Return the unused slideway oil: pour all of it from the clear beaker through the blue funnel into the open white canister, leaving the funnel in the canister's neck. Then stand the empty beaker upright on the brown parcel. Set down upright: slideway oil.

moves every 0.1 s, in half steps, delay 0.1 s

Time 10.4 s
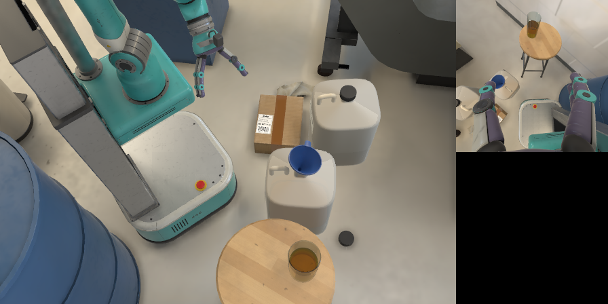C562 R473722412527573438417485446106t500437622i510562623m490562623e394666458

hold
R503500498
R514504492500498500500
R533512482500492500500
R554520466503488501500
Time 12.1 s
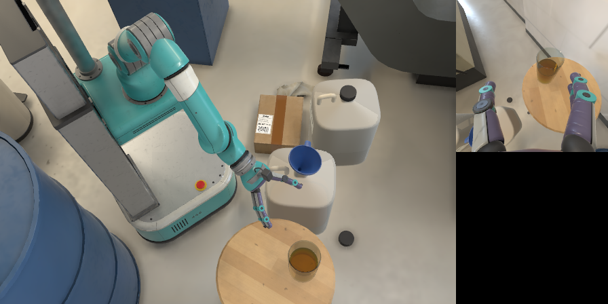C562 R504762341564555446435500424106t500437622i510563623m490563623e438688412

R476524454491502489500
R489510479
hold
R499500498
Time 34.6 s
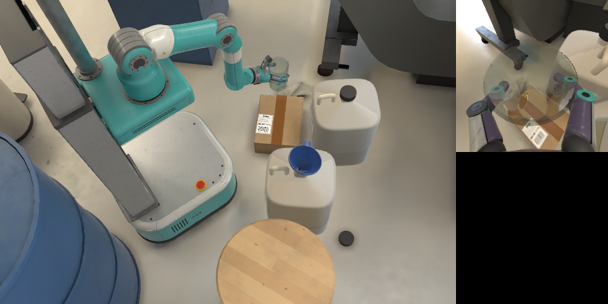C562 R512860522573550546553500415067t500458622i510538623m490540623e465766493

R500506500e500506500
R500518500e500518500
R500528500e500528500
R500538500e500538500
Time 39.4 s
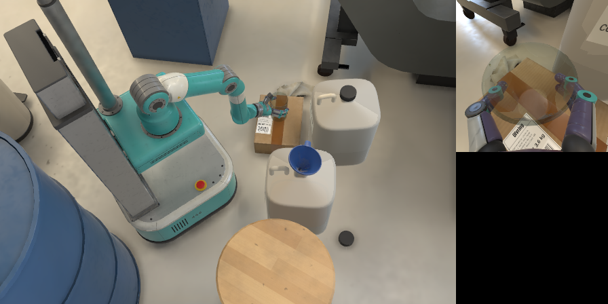C562 R512919522573550546553500415073t500455621i510541623m490543623e462826491

Rt500486500i500516500m500514500
Rt500485501i500516500m500517500
Rt500489501i500511500m500513500
Ri500509500m500507500
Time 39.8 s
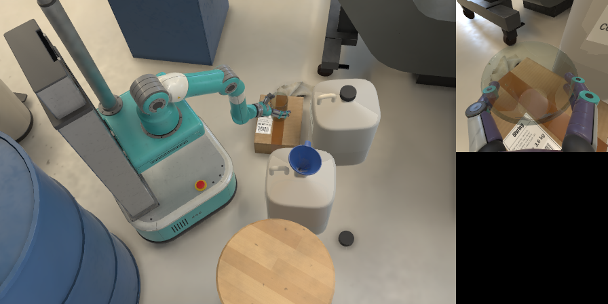C562 R512919522573550546553500415105t500440622i510558623m490560623e462826491

Rt500497500i500505500
Rm500501500
hold
hold
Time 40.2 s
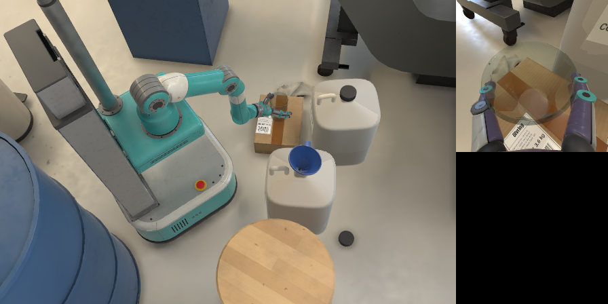C562 R512919522573550546553500415106t500437622i510563623m490563623e462826491

hold
hold
hold
hold
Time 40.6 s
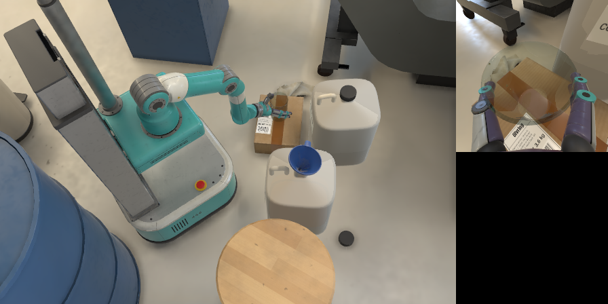C562 R512919522573550546553500415106t500436622i510563623m490563623e462826491

hold
hold
R495496496
R486490492
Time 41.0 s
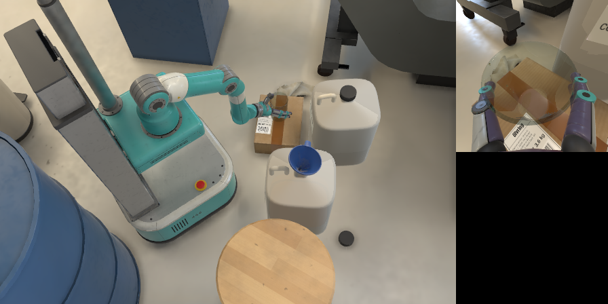C562 R512919522573550546553500415106t500436622i510563623m490563623e462825491

R474478485
R461462475
R451446469
R449432468
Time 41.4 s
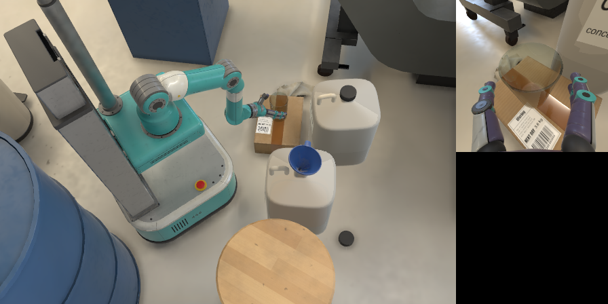C562 R505913518573550546553500415106t500436622i510563623m490563623e464820492

R454424472
R462424477
R473434484
R484452489
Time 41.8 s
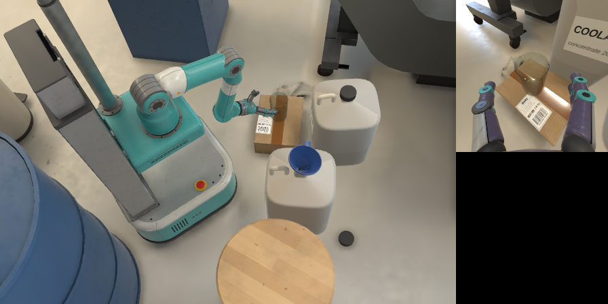C562 R495896512573550546553500415106t500436622i510563623m490563623e468803495

R491470494
hold
hold
hold
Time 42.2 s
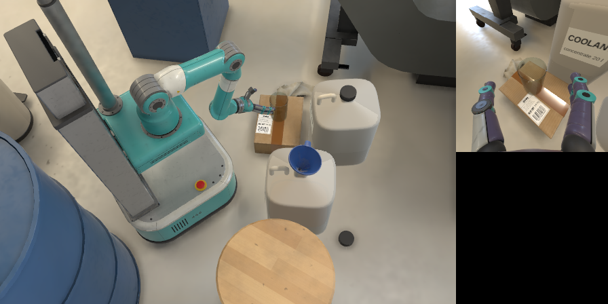C562 R494892511573550546553500415106t500436622i510563623m490563623e469800495

hold
hold
hold
hold
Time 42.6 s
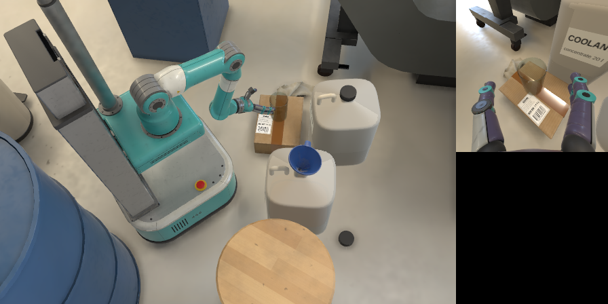C562 R494892511573550546553500415106t500436622i510563623m490563623e469800495

hold
hold
hold
hold
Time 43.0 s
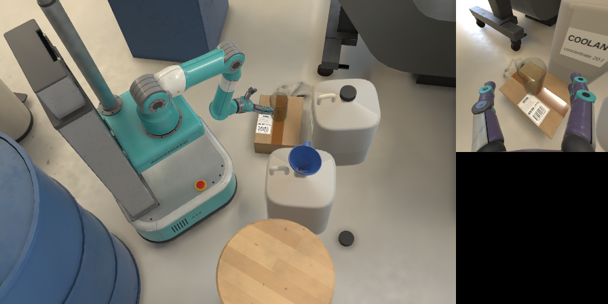C562 R494892511573550546553500415106t500436622i510563623m490563623e469800495

hold
hold
hold
hold
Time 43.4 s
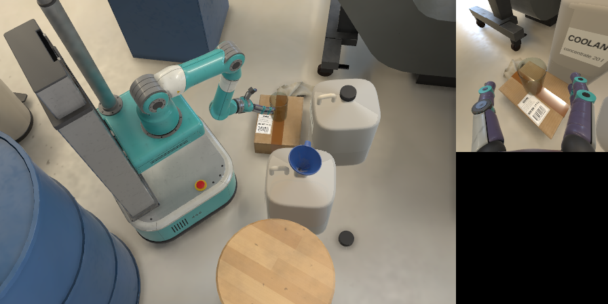C562 R494892511573550546553500415106t500436622i510563623m490563623e469800495

done
